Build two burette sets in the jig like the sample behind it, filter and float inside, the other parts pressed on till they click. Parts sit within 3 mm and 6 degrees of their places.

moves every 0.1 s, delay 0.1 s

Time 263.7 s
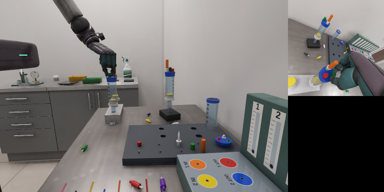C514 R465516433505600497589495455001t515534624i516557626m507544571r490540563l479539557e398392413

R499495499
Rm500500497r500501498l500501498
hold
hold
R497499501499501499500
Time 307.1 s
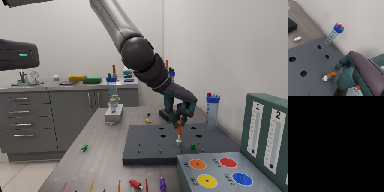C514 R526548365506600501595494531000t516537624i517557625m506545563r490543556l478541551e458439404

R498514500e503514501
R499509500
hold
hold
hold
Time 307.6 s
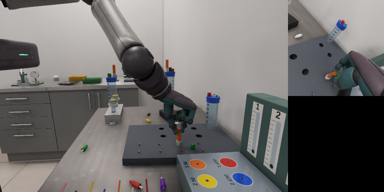C514 R526553365506600502595494531000t516537624i517557625m506545563r490543556l478541551e459443404

hold
Rt501508498i500493498
Rt499500500i500499500
Rt500498500i500502500
Rt500496500i500504500
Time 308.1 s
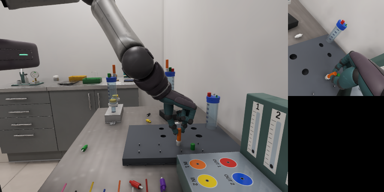C514 R526553365506600502595494531001t515536624i516559626m506545563r490543556l478541551e459443404

Rt500493500i499507500m500500502r500499502l500499502
Ri499506500m500497504r500497503l501497503
Ri499503500m500500505r500498506l500498505
Rm500500504r500499504
R499497499m500502505l500500502
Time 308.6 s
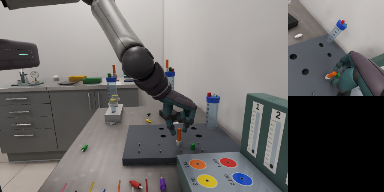C514 R526553365506600501595494531011t515529624i516565626m506544567r490540561l478539555e459443404

R499493499m500500506r500500502l501500502
R499489500t500489500i500511500r500500502
R501486500t500488500i500512500m500499503r500500502
R505486501500500501500r500500502l500500502
R511487503500500503500r500500502
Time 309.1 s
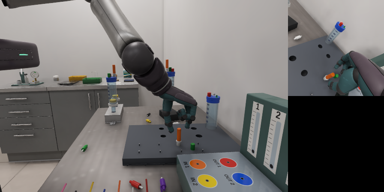C514 R526549365506600501595494531026t515519625i515575626m507544574r490540564l479539558e459441404

R516489505500500504500r500500502
R518493506500500505500
R516496505500500504500
R513498503
R508500502
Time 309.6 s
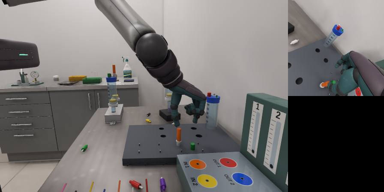C514 R532547368501600501595499531029t515516624i515577626m507543574r490540566l478539559e459438402

R504500501
hold
hold
hold
R498502499501500500500e501506501
R498504499501500501500
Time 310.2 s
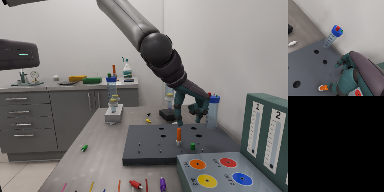C514 R534547368500600501595500531029t515516624i515577626m507543574r490540566l478539559e460438401

R498506499
R499506499
R499505499
hold
hold
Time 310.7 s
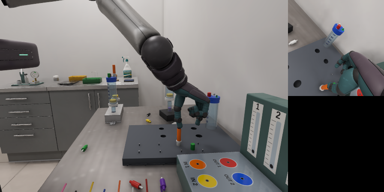C514 R534549368499600502595501531029t516516624i515577626m507543574r490540566l478539559e460440401

Rt499500500
hold
hold
R498504499
R498507499
R498510499
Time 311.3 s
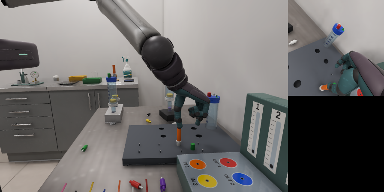C514 R534549368498600502595501531030t515516624i515577626m507543574r490540566l478539559e461441401

R498511499t499501500
R498512499
R498511499
R498508499
R498505499
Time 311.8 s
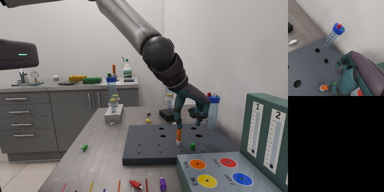C514 R535549368498600502595502531030t515515624i515577626m507543574r490540566l478539559e461441401

R498502499t499502501
R498501499
R498500499t498502501
hold
hold
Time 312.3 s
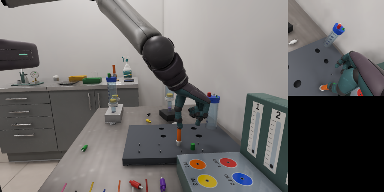C514 R535549368498600502595502531029t515516625i515577626m507543574r490540566l478539559e461440401

hold
R498501499
R498500499
R498499499
R498497499t500501499
R497492498500502499500
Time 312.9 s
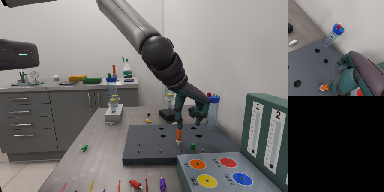C514 R534549368498600502595501531029t514517625i515577626m507543574r490540566l478539559e461440401

R496487498500505499500t501508499i500494500
R493485497500511498500t501502500i500498500
R489486497499518498500t501507499i500493499m500500499r500500499l501500499e486487517
R486489496499522498500t500503500i499494500m499500500r500500501l501500500e484488520
R484493495499525498500i500495500e483490521
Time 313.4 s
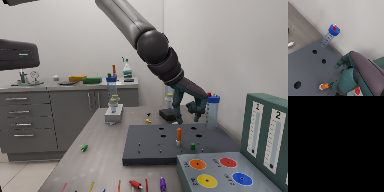C514 R533545368500600502598499521021t515522624i515573625m507543574r490540566l479539559e458436403

R484499495499525498500t500502501i500496500m500500501r500500501l500500501e485494519
R485505495499525498500t500503501i500496500e487499518
R488510497499525499500t500501500i500499500e489504517
R490513497499525499500t500506499i500493499m500500499r500500499l500500499e491508516
R493516498499523498500t500502500i500498500m500501500l500501500e494510512
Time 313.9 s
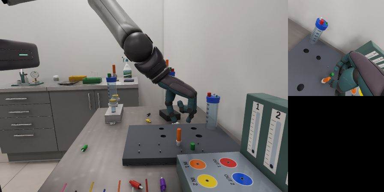C514 R528545366503600500599497487014t515526625i515567626m506543574r490540566l479539560e452434411

R495517499499519498500t501507498i501493498m500500499l500500499e497512509
R497518499499512499500t500499500i500502500m500500501l500500501e500515506
R498517499e501518506
R499513499r500500501
R499507500500501500500
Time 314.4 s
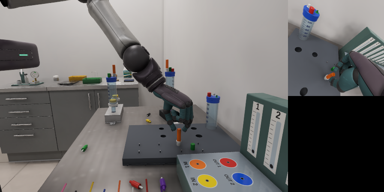C514 R526552365504600498593495464009t515530624i516564625m506543574r490540566l478539560e450439415

hold
hold
hold
Rt500505500i500497500
hold
Ri500497500
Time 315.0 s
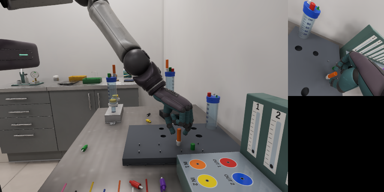C514 R526554366504600498593495463010t515529624i516565625m506543575r490540566l478539560e451441415

Rt500504500i500496500
hold
Rt500503500i500496500
Rt500504500i501496500
Rt500501500i500499500
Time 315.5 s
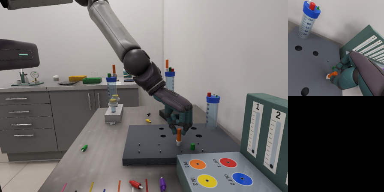C514 R526554366504600498593495463001t515535624i516559625m506543575r490540566l478539560e451441415

Rt500506498i501494498m500500499r500500499l501500499
Rt501512496i502489496m500500497r500500497l501500497
R499498499t501515494i502486494
R500491500m500500497r500500497l501500497
R503482502500501500500t502515495i502486495m500500497r500500497l501500497
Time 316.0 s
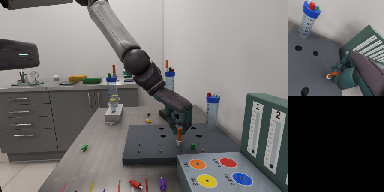C514 R526553366504600498593495463000t515537624i516558625m506544572r490540564l479539557e451441415

R510470509500503500500m500500497r500500497
R519460516500505500500m500500497r500500497l500500498
R529452524500507500500t502514495m500500497r500500497l500500498
R536448528500507500500
R541446532500508499500m500500497r500501497l500501498
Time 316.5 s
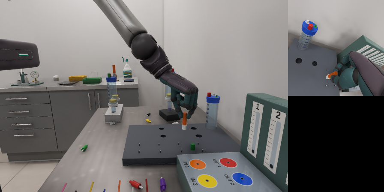C514 R533541371504600498590496458000t515537624i516558625m507544567r490540559l479539554e452425406

R543447534500508499500
R544450536500508500500m500500497
R544454537501508500500
R544460536501508500500m500501498r499501499l500501499
R542468534501508500500
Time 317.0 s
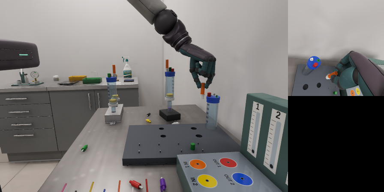C514 R551521386504600497585495448000t515537624i516558625m507544564r490541557l479540552e455414389

R537480531500507500500
R530492526500505500500r500502499l500501499
R520503518500504500500
R511510510
R505509504
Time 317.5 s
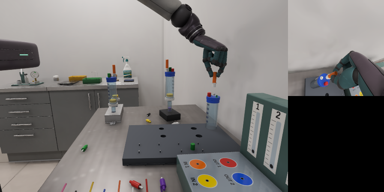C514 R564516397504600497581495441000t515537624i516558625m507545563r490543556l478542550e461425390

hold
hold
hold
hold
R498504500500500499500
R497508501
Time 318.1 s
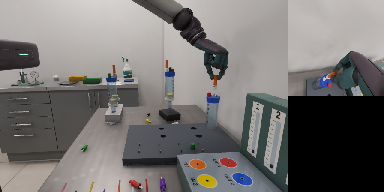C514 R565518398504600497580495440000t515537624i516558625m507545563r490543556l478542550e462429390

R497511501501500499500
R498510500
R498509499
R498508499500500499500
R498506499
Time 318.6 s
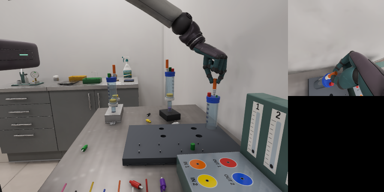C514 R565522399505600498580495440000t515537624i516558625m507545563r490543556l478542550e462430391

hold
hold
hold
Rt503514495
hold
Rt501507498i501493498
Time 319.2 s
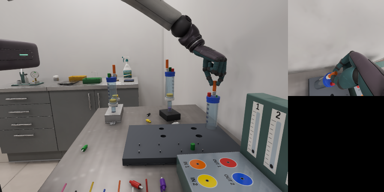C514 R565523399505600498580494440000t515537624i516558625m507545563r490543556l478542550e462431392

Rt499500500i500500501
Rt500498500i500502500
Rt500496500i500504500
Rt500493500i499506499m500500502r500499502l500499501
Rt500493500i499506499m500500504r500496504l501498505
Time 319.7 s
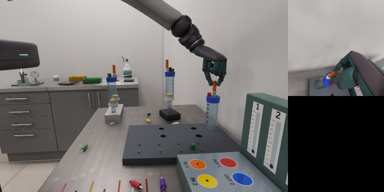C514 R565523399505600498580494440003t515535624i516560626m507545563r490543556l478542550e462431392

Ri500503500m500499504r500499505l500499504
Rt500498500i500501500m499499507r500499503l501498504
R499496499m499500504r500501505l501499504
R499492499m500501504l501499504
R499487498t500488500i500512500m500500502e502496494
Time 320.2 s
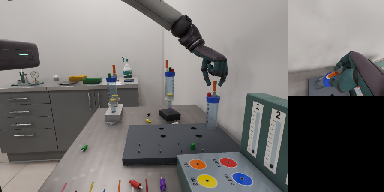C514 R565523399505600498580494440012t515528624i515566625m506544570r490541561l479539556e462431392

R500483497501500501500m500500502r500500502l500500502
R504482495i500509500m500500502
R509483492502500502500m500500502r500499501
R512487488503500502500r500499501
R514492487503500503500
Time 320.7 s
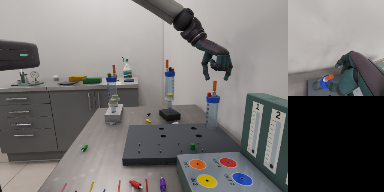C514 R566518398504600498580496440029t515517624i515577625m506544573r490541565l479539560e463429388

R513497487503500502500
R510501490
R507502493
hold
hold
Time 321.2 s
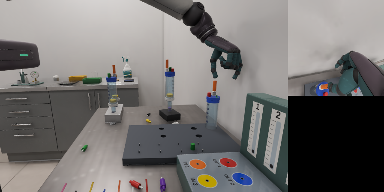C514 R571517394501600502580500440029t515516624i515577625m506544574r490540566l479539560e466434384

hold
hold
R498500498
R498502498
R498505499
R498506499
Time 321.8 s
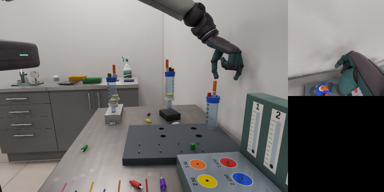C514 R572517393501600502580500440029t515516624i515577625m506544574r490540566l479539560e466435383

hold
R498502499
hold
hold
R498505499
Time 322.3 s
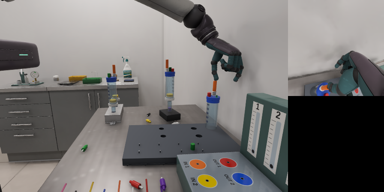C514 R572518393502600502580500440029t515516624i515577625m506544574r490540566l479539560e467436383

R498508499
R498511499t500500501
R498514499
Rt500499501
hold
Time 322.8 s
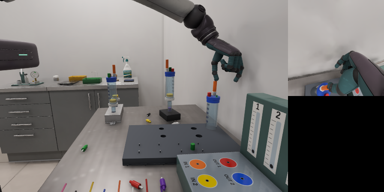C514 R572519393502600503580500440029t515516624i515577625m506544574r490540566l479539560e467437383

R497510499
R497506498
R497504498
R497502498
R497501499
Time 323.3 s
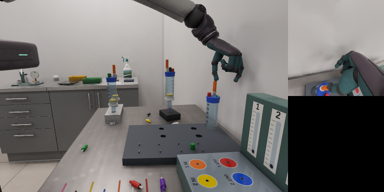C514 R572519393501600503580501440030t515516625i515577625m506544574r490540566l479539560e467437383

R497501499499500500500
hold
hold
R498501499
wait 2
R498500499
R498499499t500499499
R498498499
R498496499
R498491499500499499500
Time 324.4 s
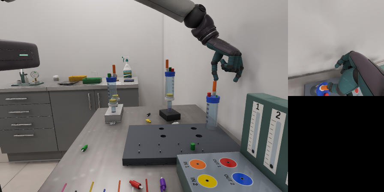C514 R572519393500600502580501440030t515516624i515577625m506544574r490540566l479539560e467436383

R496488500500497499500t500496500i500505500
R493491500500490499500
R490497501499483500500
R488503501499478500500
R488505502499476500500
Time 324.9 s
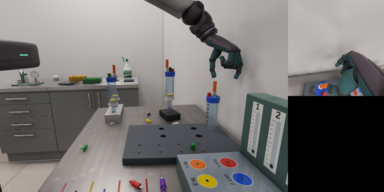C514 R571516394501600502585500448036t515512624i515582625m506544574r490540566l479539560e465430382

R488507502500475499500
R488507503500475499500
R488508502500475499500
R489508502500475499500
R489509501500475499500
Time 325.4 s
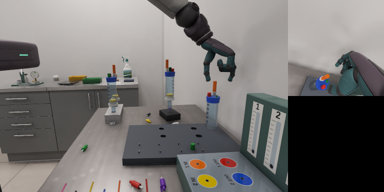C514 R566519395501600501598499479036t515512624i515582625m506544574r490540566l479539560e464423375

R491510501500476499500
R492512501500480500500
R494516500499484500500
R496523500
R498529500
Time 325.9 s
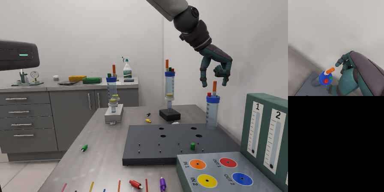C514 R563524395501600500599499510036t515512624i515582625m506544574r490540566l479539560e466423364

R499529500
R498525499
R498515499
hold
hold
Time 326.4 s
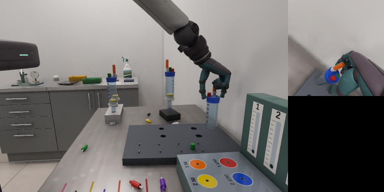C514 R563535395501600500599499514036t515512624i515582625m506544574r490540566l479539560e468430364

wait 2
R499499499t500502500i500498500
hold
R499500499t500506500i500495500
Ri500495500
Ri500495500
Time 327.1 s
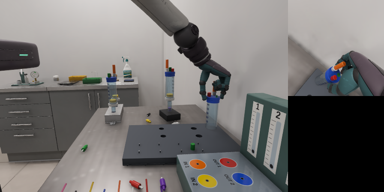C514 R563535395501600500599499514031t515515624i515579625m506544574r490540566l479539560e468430365

Rt500503500i500495500
Rt500499500i500495500
Rt500503500i500497500
Rt501510499i501492499m500500498r500500498l500500498
Rt501517497i501487497m500500497r500500497l501500497
R499493499i501486497m500500497
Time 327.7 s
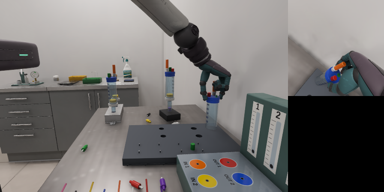C514 R563535395501600500599499514027t515517624i515574625m506544574r490540566l479539559e468430365

R499483500t501516497i502484496m500500497r500500497l501501497
R499470500501501499500i502484497m500500497r500500497
R499459500501503500500m500500497l500500498
R498448500500504500500m500500497r500500497l500500498e488472495
R499439502500505500500
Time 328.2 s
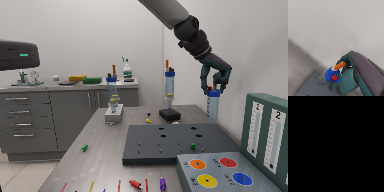C514 R563528395502600501599498513025t515519624i515574625m506544568r490540561l479540555e467426364

R499432503500506500500m500500497r500501497l500501498
R498429506500506500500
R496428509500506500500m500500497l500501498
R494428512500506500500m500501498r499501499
R490430516500507500500
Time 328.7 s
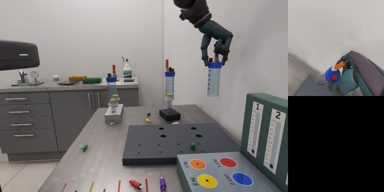C514 R563502397502600500600498505025t515519624i515574625m506544564r491541558l479541552e460412364

R486432521500507500500
R479438528500506500500r500501499l500501499
R472445534500506500500e476475517
R463454539500506500500
R456463542500506501500
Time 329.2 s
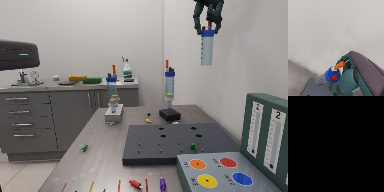C514 R557476406502600500600498496026t515519624i515574625m506545563r490542556l478542551e450401369

R450472543500507501500
R447481543500507500500
R444488542500507500500
R442494541500506500500
R440498539500506500500
